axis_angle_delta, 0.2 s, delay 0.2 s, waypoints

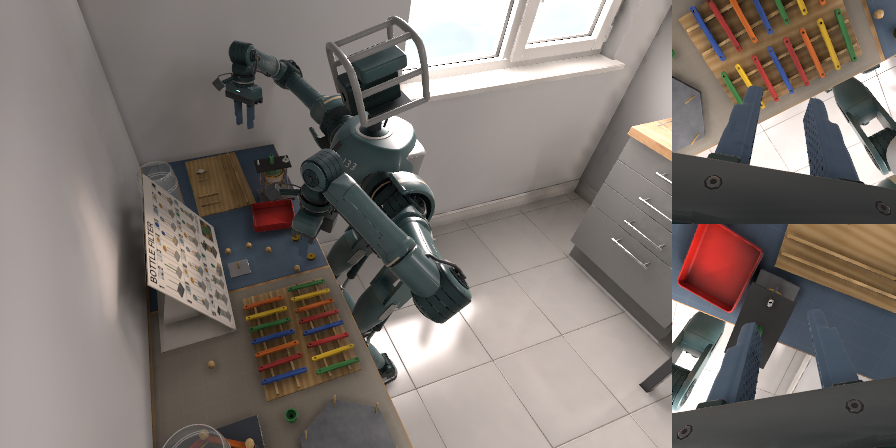R 326 -317 307, 12 9 -99, 59 -81 -1, 36. L 303 287 340, 13 -11 -98, -65 -76 0, 32. Base. Camera 461 874 979, -26 -68 -69, -94 34 2

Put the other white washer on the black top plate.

right position: 4.3 -5.8 -6.0; rotation: -0.16 0.28 -0.95 7.5
left position: 0.0 0.0 -0.1; rotation: 0.92 0.33 0.20 0.3
base: 0.0 0.0 0.0
